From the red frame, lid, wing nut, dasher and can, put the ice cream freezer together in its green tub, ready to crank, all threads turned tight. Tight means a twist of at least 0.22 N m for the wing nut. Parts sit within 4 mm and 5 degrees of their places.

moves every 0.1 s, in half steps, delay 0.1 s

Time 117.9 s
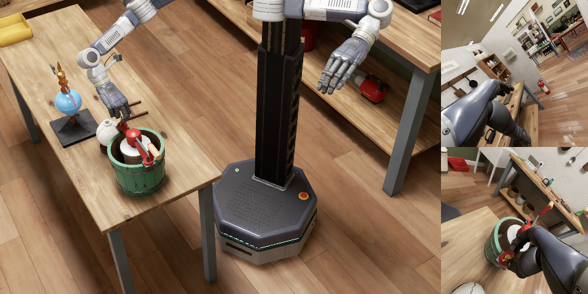C545 R405839635500600501579501439018t516531624i523563625m507564625r490540566l478539559e424776711 L572739550470588464555547569096t515512623i521394624m504394625r487393622l472396602e533708604

R504532501499528502500e510516519
R504522506499574502500e528540571
R503506503499600502500e541548593
R504498501500606500500t500499500
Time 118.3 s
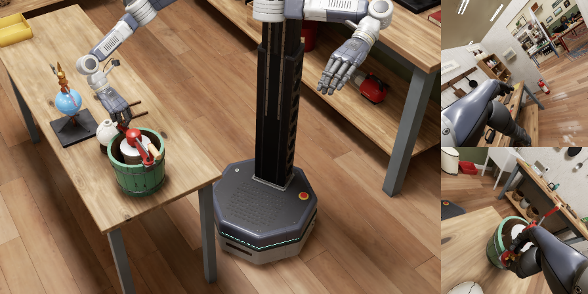C545 R405845635500600501572501430018t515530624i523563625m507564625r490540566l478539559e426778713 L572740550470588464555547569096t515512623i521394624m504394625r487393622l472396602e534708604

R503496497500604500500t501504499i500498499m500497499r500500499
R504498495499598502500t502510498i500495499m499494498r500500497l501500498
R504498495499592502500t502516496i499493498m499491497
R501496496497588501500m499492497r500500497l501501497
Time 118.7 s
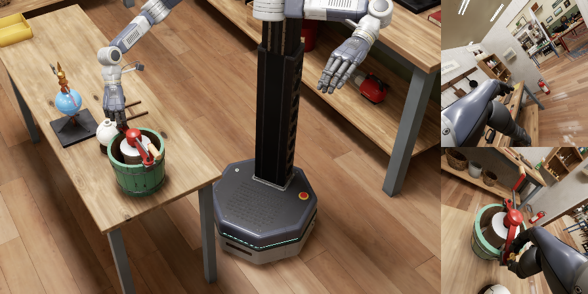C545 R406845635500600502503502400016t515532624i523561624m507564625r490540565l479539559e437788729 L572739550470588463555547569096t515512623i521394624m504394625r487393622l472396602e533708604

R501496496497590501500t501510497m500495498r500500497
R500496496499594502500t500504499i500501501m500498500l501500498
R500498496499600502500t500501499i501503501m500499500r500500497l500500498
R500498496502604501500t500499500i501503501m500501500l500500498e538532435
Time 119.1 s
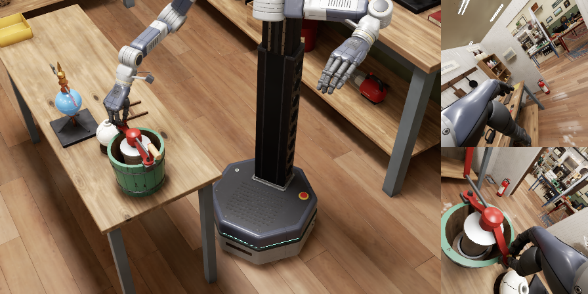C545 R406845634500600500439500421007t515536623i522557623m506560624r490540562l479540556e452799727 L572739550470588463555547569096t515512623i521394624m504394625r487393622l472396602e533708604

R499500497502608501500t501500500i501503501m500501500r500501498
R497500501501610503500t502500501r500501500e475494422
R497500501502610501500t502500501m500500501r500501501l500500501
R497498503502610501500t502500500i500501500r500500502l500500502
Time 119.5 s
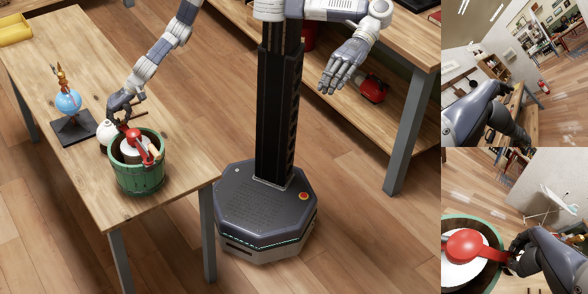C545 R405845633500600500401500488013t513533624i524560625m506561624r490541559l479540554e455803712 L572740550470588464555547569096t515512623i521394624m504394625r487393622l472396602e533708604

R499500502502612501500r500500503l500500503e463466396
R501500503502598501500m500501500
R504496501502556501500t502501500r500500502
R504498501501518498500t502500500l501500501
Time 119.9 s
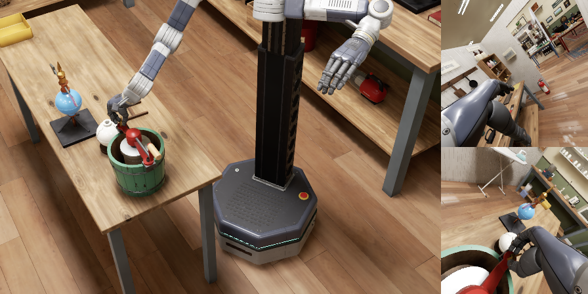C545 R404845633499600500422499562015t513532624i524561625m506562625r490541562l478540557e448797692 L572740550470588464555547569096t515512623i521394624m504394625r487393622l472396602e533708604

R503498503m500499499
Rr500500501
R503492503500496500500l500499501
R502474501500482500500
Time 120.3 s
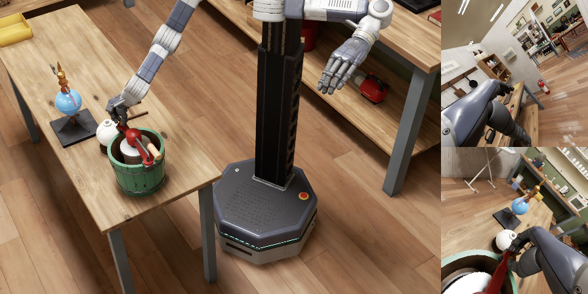C545 R404844633500600500427500568016t514531624i524561625m506564625r490541564l479540557e448796690 L572739550470588463555547569096t515512623i521394624m504394625r487393622l472396602e534708604

R502464501500460500500t500501500
R504476501500428500500i500501500m500499500e504516562
R506492502501402498500t500499500i500502500m500501500r500500502l500500501e516524586
R506500502501392498500e531526591
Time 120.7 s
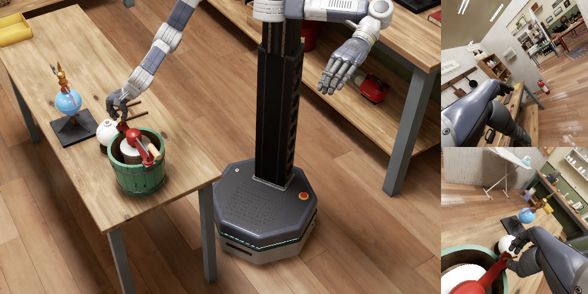C545 R404839633500600500409500542015t515532624i524561625m506563625r490541564l479539558e448798698 L572740550470588464555547569096t515512623i521394624m504394625r487393622l472396602e534708604

R506500502500390500500
R506500502500390500500e529510580
R504498501500390500500
R503498503500394500500e475474565
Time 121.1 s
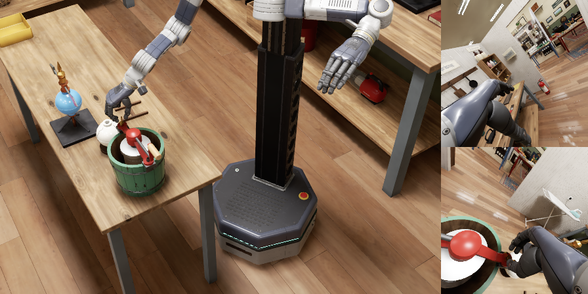C545 R406839633501600501412501453018t515530624i524563625m506564625r490541566l478539559e455802720 L572739550470588464555547569096t515512623i521394624m504394625r487393622l472396602e533708604

R502500505498396499500
R501502509498400499500
R499500508501404498500
R500498506501404498500
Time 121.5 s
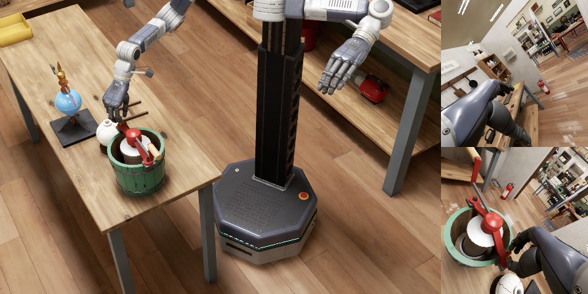C545 R406840634500600501462500408018t515530624i524563625m506564625r490541566l478539559e446794729 L572740550470588464555547569096t515512623i521394624m504394625r487393622l472396602e533708604

R500498504501404498500
R499498504499402497500
R499496502499396497500
R499496502498390499500
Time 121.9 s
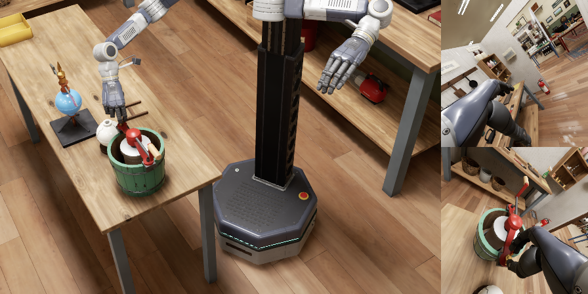C545 R406840635500600501533501405018t515530624i524563625m506564625r490541566l478539559e432783725 L572739550470588464555547569096t515512623i521394624m504394625r487393622l472396602e533708604

R499496502498390499500
R502506501498424499500e471460414
R503526499500482500500
R503530503501538503500
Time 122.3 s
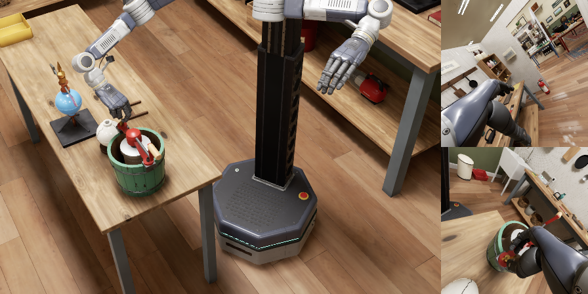C545 R405840635500600500587500451018t515530624i524563625m506564625r490541566l478539559e423774706 L572740550470588464555547569096t515512623i521394624m504394625r487393622l472396602e533708604

R504518506501580503500
R503502503499602502500e543548594
R504498501499606502500
R503498497499602502500m500498500
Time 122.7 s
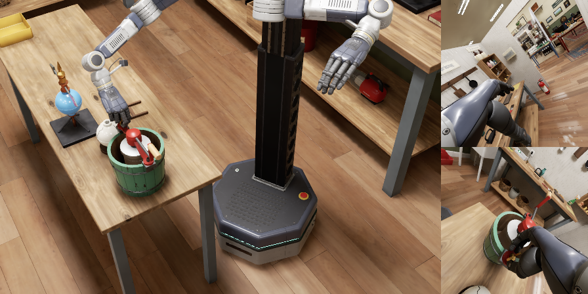C545 R406845635500600501553501415019t514530624i524563625m506565625r490541566l478539559e429782719 L572739550470588463555547569096t515512623i521394624m504394625r487393622l472396602e534708604

R502498494497596501500
R502498494497588501500t503501501m500496500e549534528
R503498497498574499500t503502500m499496499
R503498499500562500500t504503500
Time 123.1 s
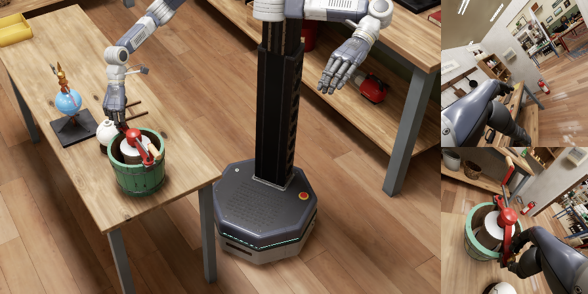C545 R406845634500600501484501401021t513528625i524563625m507565626r490541566l478539559e441790730 L572740550470588464555547569096t515512623i521394624m504394625r487393622l472396602e533708604

R501500498500558500500i500500501m499496499
R501498498500558500500t505504500
R503498499500556500500t506505499
R501500498502556501500t507506499m499495498
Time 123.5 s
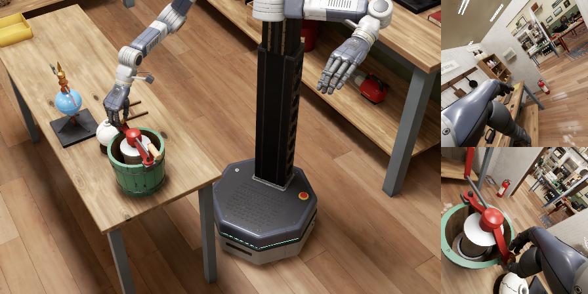C545 R406844633500600500443500418022t511527625i524563626m506565626r490541566l478539559e451798727 L572739550470588464555547569096t515512623i521394624m504394625r487393622l472396602e533708604

R501500498502556501500t509507499e521518463
R500500500500552500500t511508499
R502498501500532500500t512509498m499494497
Rt514510498
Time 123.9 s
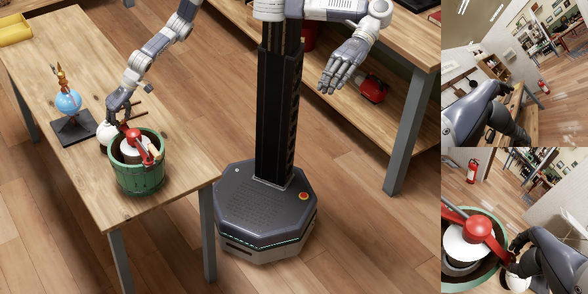C545 R405844633500600500416500446023t509526625i524563626m507565626r490541566l478539559e457803720 L572740550470588464555547569096t515512623i521394624m504394625r487393622l472396602e533708604

R502500501502504501500t515511498m499493497
Rt516511498m499493497
Rt517512498m499493497
R502498501500498500500t518508497i500505499m498497497
